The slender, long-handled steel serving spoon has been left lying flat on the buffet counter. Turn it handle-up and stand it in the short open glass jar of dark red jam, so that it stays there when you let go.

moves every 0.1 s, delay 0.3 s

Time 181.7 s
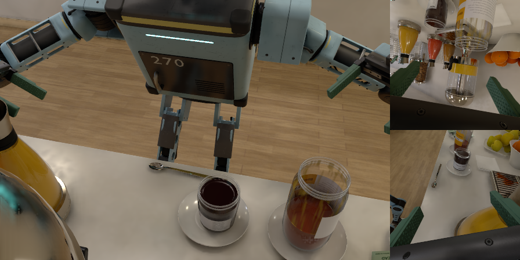C542 R420613397585548476495461408110e364638467 L568601377424542451552495415110e633639447

hold
L494502504500502500500
L484506510500505500483
L472512515500509500500
L463518517500511499479
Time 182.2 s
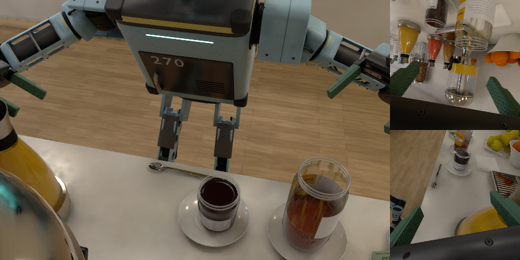C542 R420613397585548476495461408110e364638467 L568602377424542451552495415110e633639447

L459523517500512498500
L458526515500512498479
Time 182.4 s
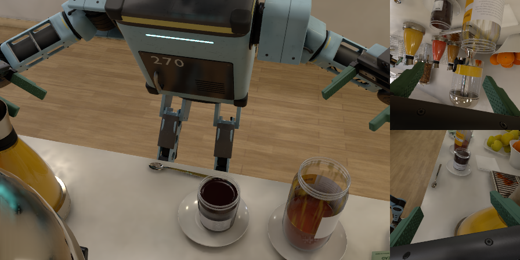C542 R420613397585548476495461408110e364638467 L564603380421542455547495412093e632640447

L459528512501512498500
L461529510501511498480
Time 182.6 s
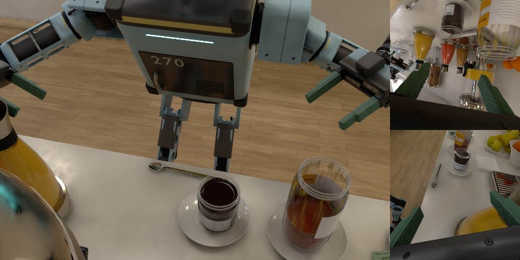C542 R420613397584548476496462408110e364638467 L555608383418543462539494408075e632641447

L465529507501510498500
L469526505500509497500
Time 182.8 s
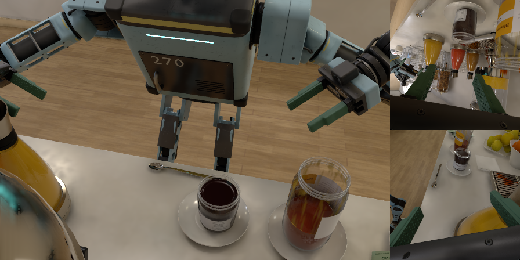C542 R420613397584548476496461408110e364638467 L545614386416545470531494405058e632641446

L473525504501508497482
L474528504501508497500e491502481
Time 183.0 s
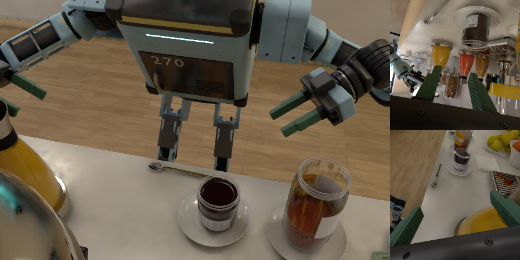C542 R420613397584548476496462408110e364638467 L537621389414546477523495403042e632639445

L473531503501509496500e480525474
L472534503502510495500e475531472
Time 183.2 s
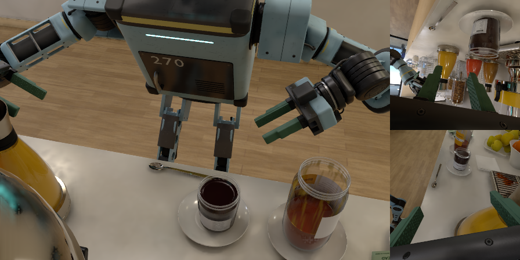C542 R420613397584548476496461408110e364638467 L531626390414549483516495401035e633634443

L472538503502510494500e472529474
L475539503502510494500
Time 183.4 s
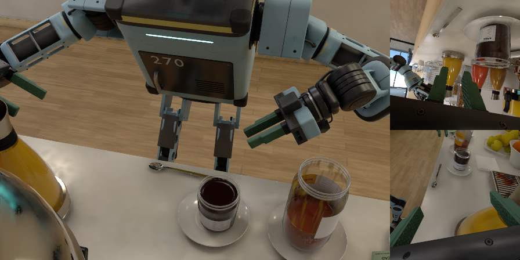C542 R420613397584548476496461408110e364638467 L525633391414551489510495401024e631634439

L481535503502509494500
L487529503501507495500
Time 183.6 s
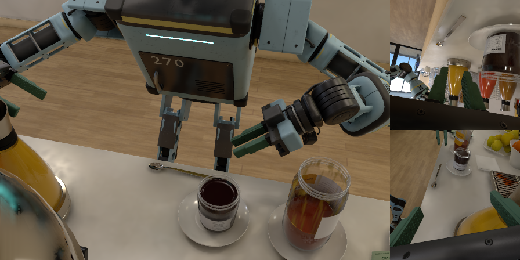C542 R420613397584548476496462408110e364638467 L519641391416554497502497400024e626641433

L491523502501504497500
L494515501
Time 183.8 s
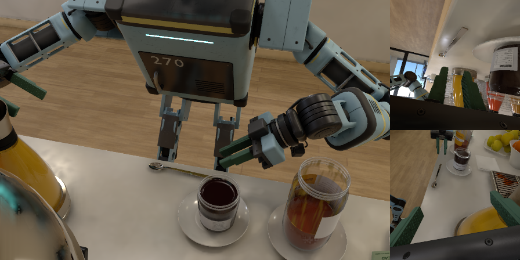C542 R420613397584548476496461408110e364638467 L513650392419558504494499400024e620647428

L498507501500501499500
hold
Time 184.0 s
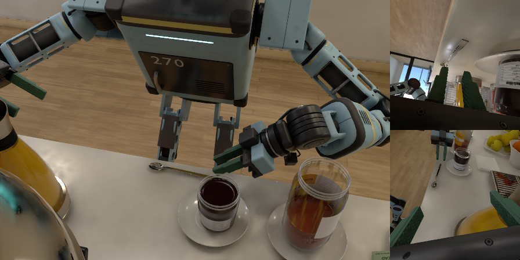C542 R420613397584548476496461408110e364638467 L511656392421561509489500401024e616651425

hold
hold
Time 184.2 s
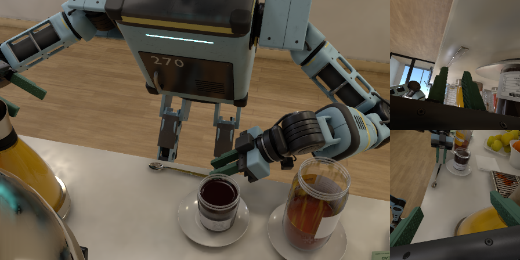C542 R420613397584548476495461408110e364638467 L510658393422561509488500401024e614652425

L500501500
L500503500
L501505500
L501505500
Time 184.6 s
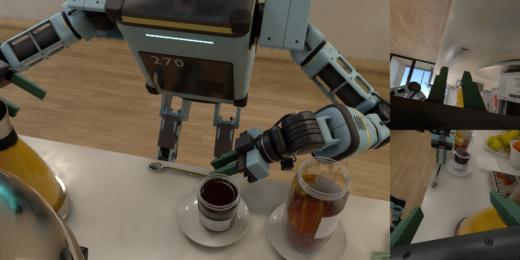C542 R420613397585548476495461408110e364638467 L510658393422562510488500401024e614652425

L501505500
L501505500
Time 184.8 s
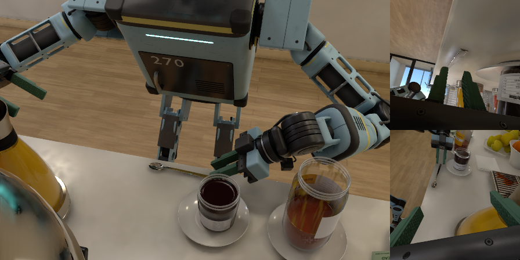C542 R420613397585548476496461408110e364638467 L510659393422562510488500401024e614653425

L501505500
L501505500
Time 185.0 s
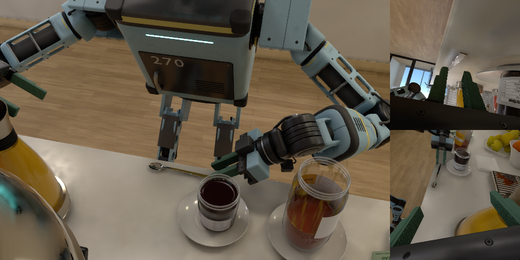C542 R420613397585548476496462408110e364638467 L510660393422562510488500401024e615653426

L501505500
L500505500
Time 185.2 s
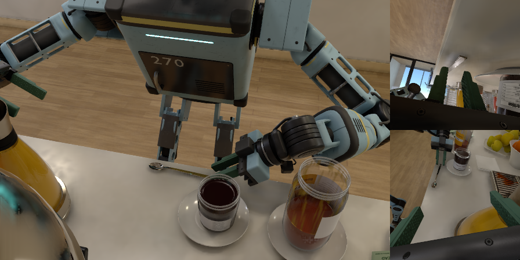C542 R420613397585548476496461408110e364638467 L510661393422562510488500401024e615653426

L500505500
L500505500
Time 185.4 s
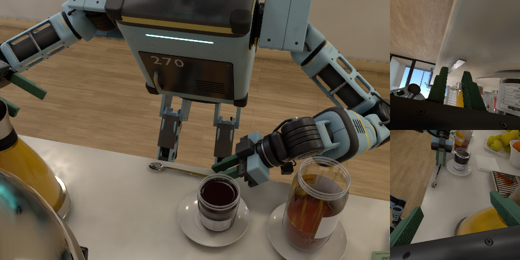C542 R420613397585548476496461408110e364638467 L510662393422562510488500401024e615653427

L500504500
L500500500
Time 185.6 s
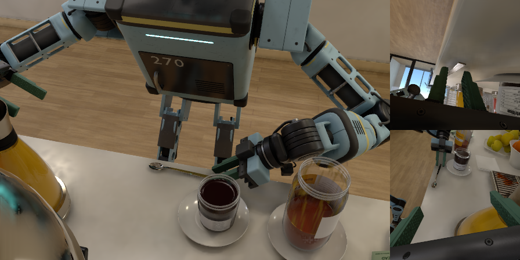C542 R420613397585548476496461408110e364638467 L510663393422562510488500401024e615654427

hold
hold
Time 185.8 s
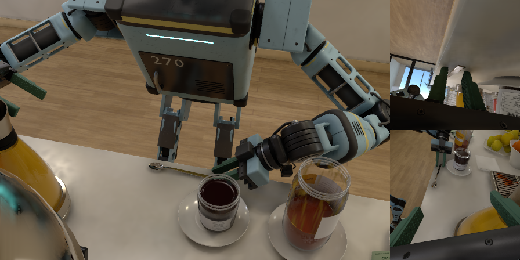C542 R420613397585548476496461408110e364638467 L510664393422561510488500401024e615654428

hold
hold
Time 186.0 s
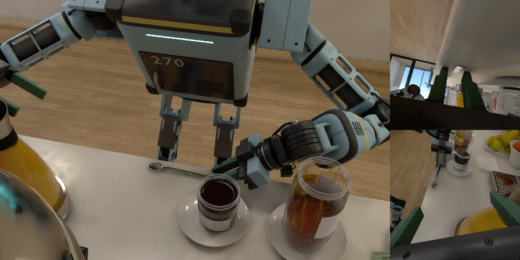C542 R420613397585548476496461408110e364638467 L510664393422561510488500401024e615654428

hold
L500500500500500500476
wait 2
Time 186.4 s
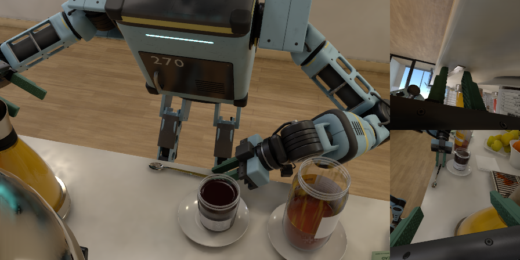C542 R420613397585548476495461408110e364638467 L510664393422562510488500401024e615654428

hold
L500499500
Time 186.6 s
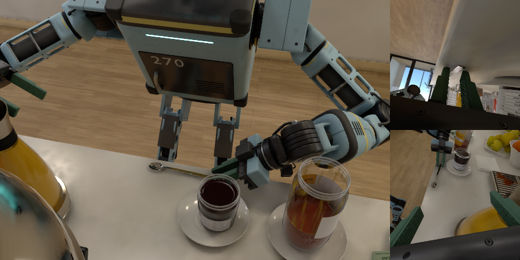C542 R420613397585548476496461408110e364638467 L510664393422562510488500401012e615654428

L500495500
L500488500
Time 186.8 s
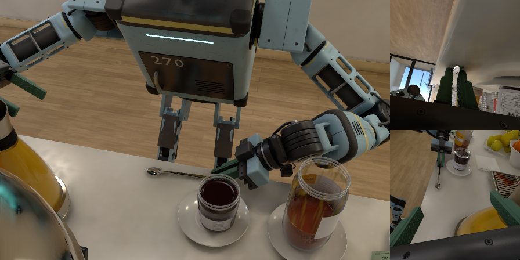C542 R420613397585548476496461408110e364638467 L510664393422562510488500401009e615654428

L500480500
L500474500
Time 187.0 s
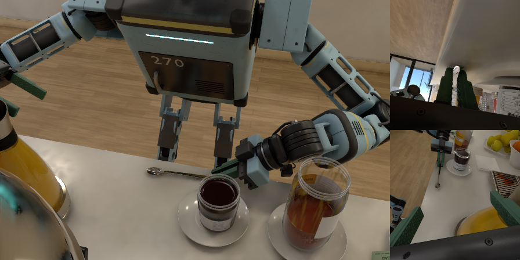C542 R420613397585548476496461408110e364638467 L510664393422562510488500401009e615654428

L500474500
L500479501500500501500
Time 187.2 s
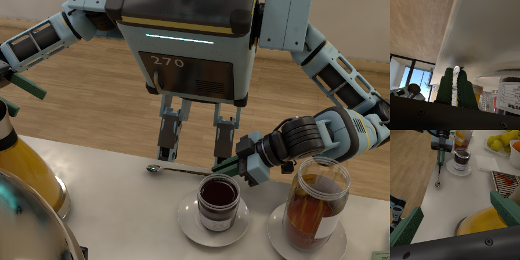C542 R420613397585548476496461408110e364638467 L510661393422562510488500401009e615653427

L500489501
L500497500
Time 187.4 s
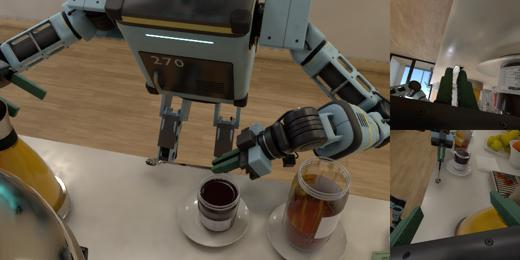C542 R420613397585548476496461408110e364638467 L510655393422562510488500401009e615651425

hold
hold
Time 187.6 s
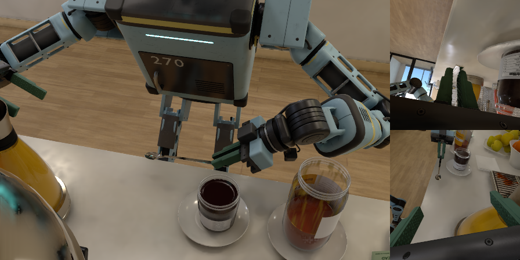C542 R420613397585548476496461408110e364638467 L510651393422561509488500401009e614650423

L501495496496502499500
L501489491492505498500
L501483487489508497500
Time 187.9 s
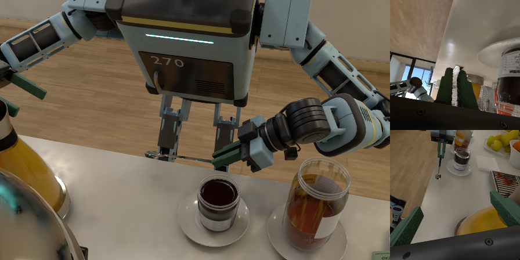C542 R420613397585548476496461408110e364638467 L510650393422561510488500401009e614650423

L502479485486509496500
L502478484485509496500
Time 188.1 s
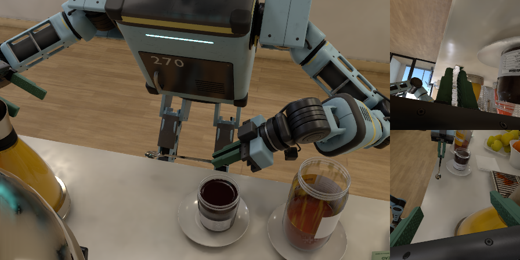C542 R420613397585548476495461408110e364638467 L511650392422562509487498401009e614649422

L502478484485510496500
L502478484485510495500
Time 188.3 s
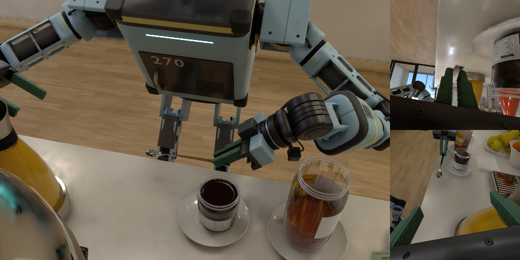C542 R420613397584548476495461408110e364638467 L511646389424565508481490402009e612648418

L502478484485509495500
L502477485484510496500
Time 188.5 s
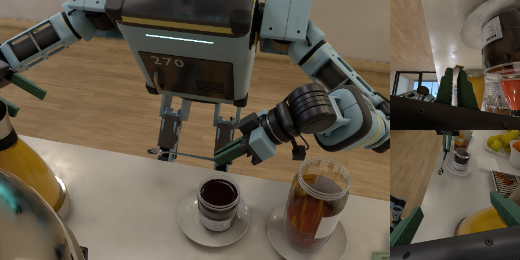C542 R420613397584548476496461408110e364638467 L511641386427568506473480406009e609645414

L502478485484510496500
L502479486485510496500
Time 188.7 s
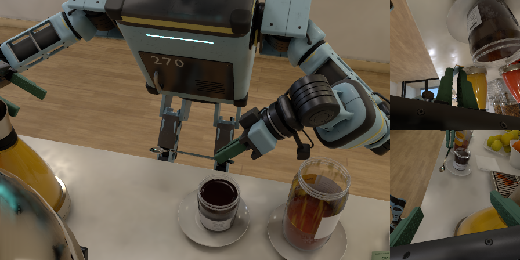C542 R420613397584548476496461408110e364638467 L512636382430571504465470411009e606642410

L502479487485510496500
L502479488485509496500
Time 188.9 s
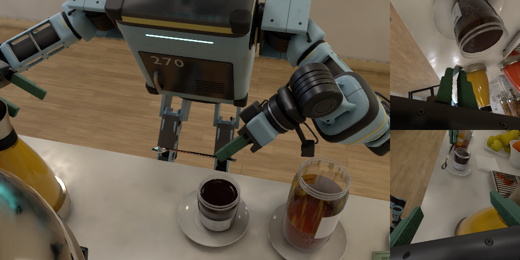C542 R420613397584548476496461408110e364638467 L513631379433574500457461418009e604638406

L502479489485509496500
L502480490485510496500
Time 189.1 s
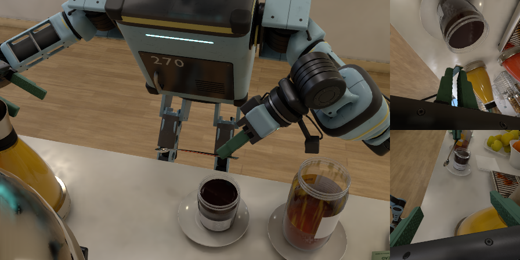C542 R420613397584548476496461408110e364638467 L513626376435576497450454427009e601635403

L502481490484510496500
L502482491484510496500
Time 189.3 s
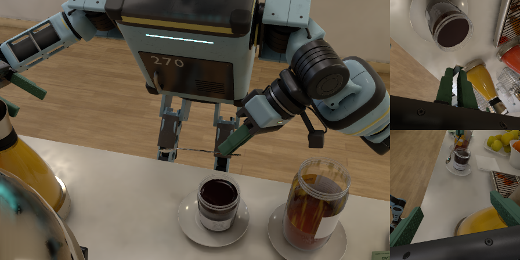C542 R420613397585548476496461408110e364638467 L513622373437577493443448437009e600632401

L502482493485510496500
L502483494485509496500
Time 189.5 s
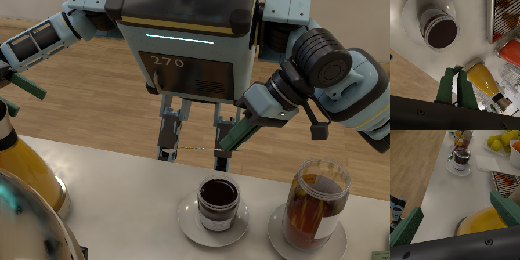C542 R420613397585548476496461408110e364638467 L514617371439578489437443448009e598629399

L502484494485509496500
L503485496485510496500
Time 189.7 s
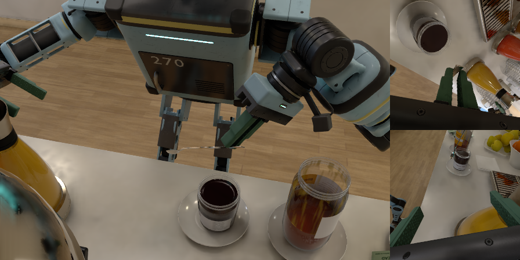C542 R420613397585548476496461408110e364638467 L514613369441579484431440460009e597626398

L503486497485510496500
L502487498485510496500
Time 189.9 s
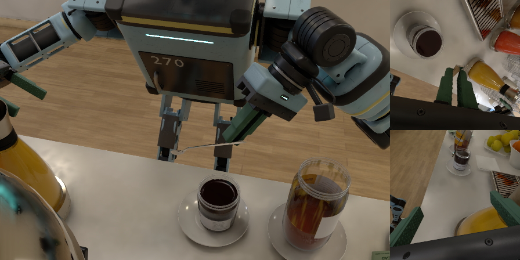C542 R420613397585548476496461408110e364638467 L515609367442579479426438472009e596623397

L502488498484510496500
L503489499484510496500
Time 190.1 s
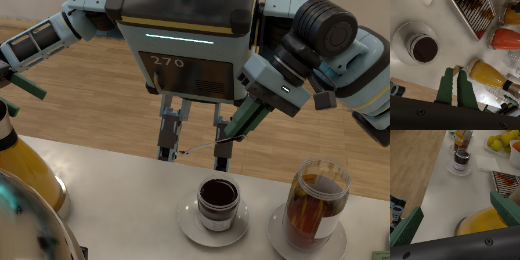C542 R420613397585548476496461408110e364638467 L516606366443578474423438485009e596621397

L503490501485509496500
L503491502485509496500
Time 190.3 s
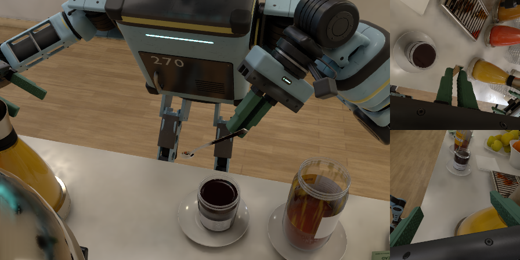C542 R420613397585548476496461408110e364638467 L516603366443577470420440499009e596620396

L502492503485510496500
L503494504485510496500
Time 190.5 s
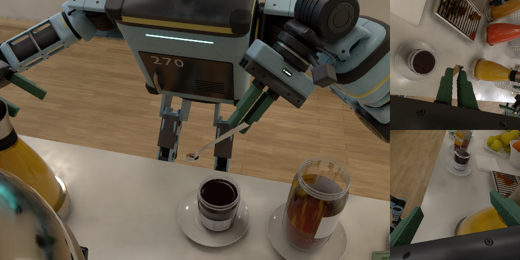C542 R420613397585548476496461408110e364638467 L517600366443574465419443512009e597619397

L503496504485510495500
L503497505485510496500
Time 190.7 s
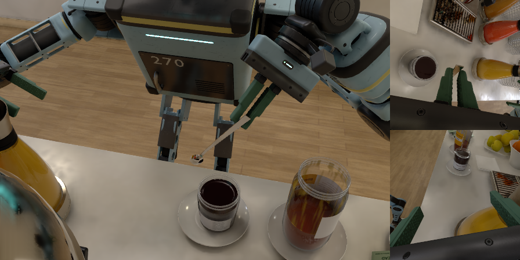C542 R420613397585548476496461408110e364638467 L517598366443572461418448524009e598618397

L503498506485510496500
L504499507485510496500
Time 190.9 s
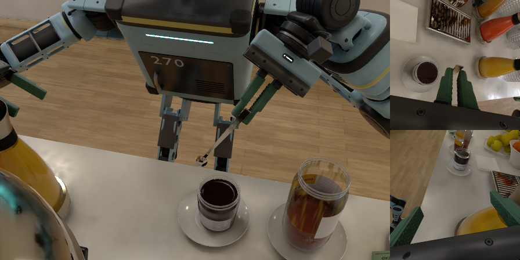C542 R420613397585548476496461408110e364638467 L518597367442569457419455537009e599618398

L504500508485510496500
L504502509485509496500
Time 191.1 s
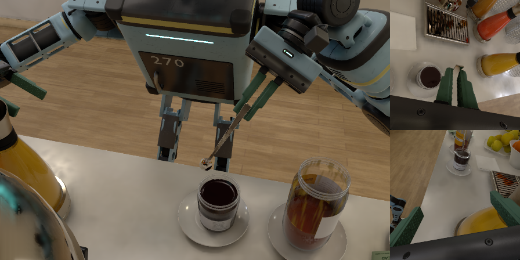C542 R420613397585548476496461408110e364638467 L518596368441566454421462548009e601619399

L503504509485509496500
L503504508487509496500
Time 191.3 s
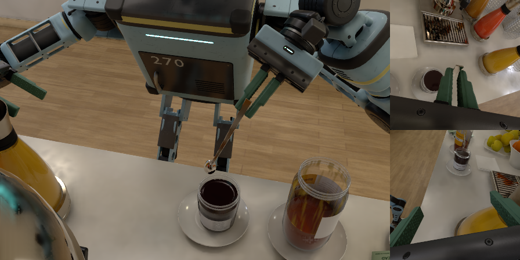C542 R420613397585548476496461408110e364638467 L519596369439563451424471558009e604620401

L503504507489507496500
L502504506491506497500
